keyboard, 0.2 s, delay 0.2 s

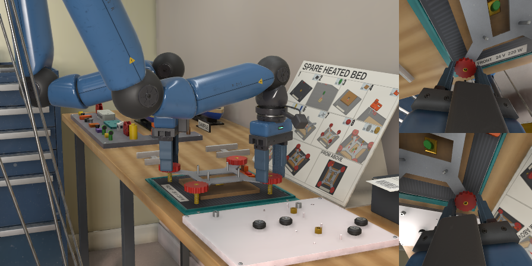R 156 364 1303, 0 100 0, 69 0 72, 50. L -72 363 1402, 0 100 0, -18 0 -98, 49. Base. Camera 405, 0 20 98, 100 0 0

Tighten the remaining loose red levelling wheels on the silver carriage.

R> e2 x10 L> e2 x8
